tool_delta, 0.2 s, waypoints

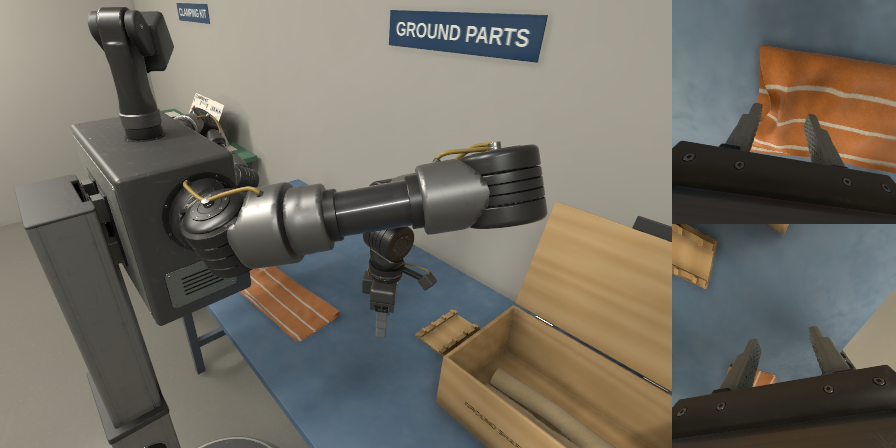R 93 611 657, 0 100 0, -22 0 -98, 60. L -316 768 1119, 0 100 0, 65 1 -76, 52. Base. Camera 803, -1 49 87, 100 1 0

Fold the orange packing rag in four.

R500500500 L498499514500500500500 B500500500
